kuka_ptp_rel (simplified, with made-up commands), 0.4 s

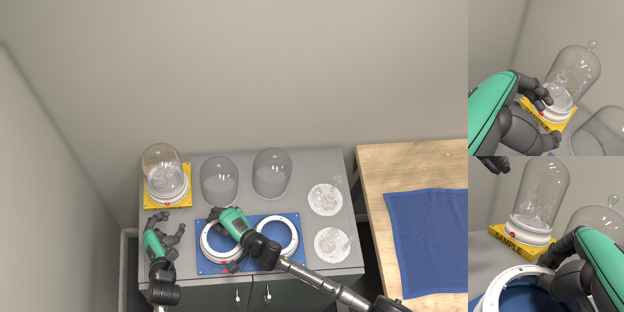R joints 35 -1 -53 63 -20 -22 68, 588 156 52, 38 46 -80, 85 17 50, 0, tips 15 42 123, 23 54 125, 6 54 125, -10 43 56, -22 42 51. L joints 7 43 -11 109 17 -38 98, 576 263 171, 60 -61 -52, -71 -70 0, 36, tips 15 -21 124, 24 -72 125, 6 -72 125, -10 -40 66, -22 -39 60. Torso joints 319. Camera 136 219 1406, 43 -12 -90, -25 -97 1

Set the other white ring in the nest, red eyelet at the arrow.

R: PTP_REL {A1 0.38, A2 -0.35, A3 -1.32, A4 -3.75, A5 -6.72, A6 3.56, A7 7.83}
R: GRIP(0.3)
L: PTP_REL {A1 -0.01, A2 -0.04, A3 -0.03, A4 -0.05, A5 -0.04, A6 0.04, A7 -0.01}
L: GRIP(35.9)
